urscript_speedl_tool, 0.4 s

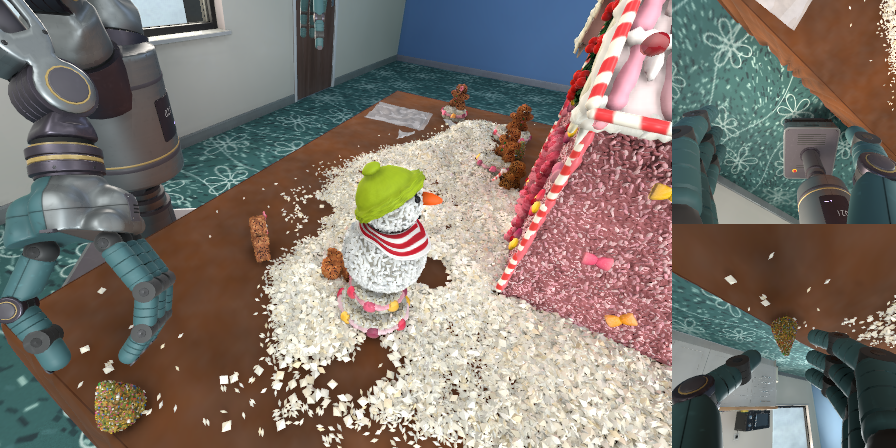R -309 434 250, 19 79 -58, 96 -4 26, 75, tips 0 -53 232, 37 50 235, 0 50 235, -37 50 235. L -69 223 1473, 0 100 0, 17 0 -98, 202, tips 0 120 232, 37 -117 234, 0 -117 234, -37 -117 234. Camera 1307, 4 62 78, 100 -6 0

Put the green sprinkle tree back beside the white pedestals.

speedl(in_tool([0.004, 0.009, 0.082, 0.00, 0.00, 0.00]), a=5) # right
rq_move(170) # right
set_thumb([0.000, 0.012, 0.000]) # right
set_index([0.000, -0.013, 0.000]) # right
set_middle([0.000, -0.013, 0.000]) # right
set_ring([0.000, -0.013, 0.000]) # right
speedl(in_tool([0.000, 0.000, 0.000, 0.00, 0.00, 0.00]), a=5) # left
rq_move(0) # left
set_thumb([0.000, 0.000, 0.000]) # left
set_index([0.000, 0.000, 0.000]) # left
set_middle([0.000, 0.000, 0.000]) # left
set_ring([0.000, 0.000, 0.000]) # left
